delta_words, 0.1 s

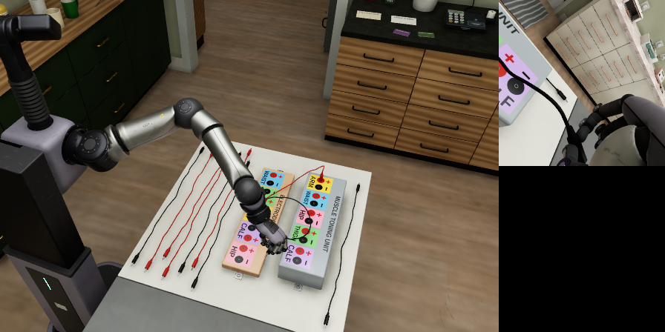R 69 1012 702, -12 98 -16, 85 2 -52, 2, tips 19 27 92, 17 46 91, 6 38 52, -9 37 46. Base. Camera 1185, 0 69 72, 100 -1 0

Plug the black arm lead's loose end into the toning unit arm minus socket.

R left 19 down 44 near 33 tipnear 9 cw 1 tipleft 5 close 2t500512494i501489492m500500500r500500500 B500500500
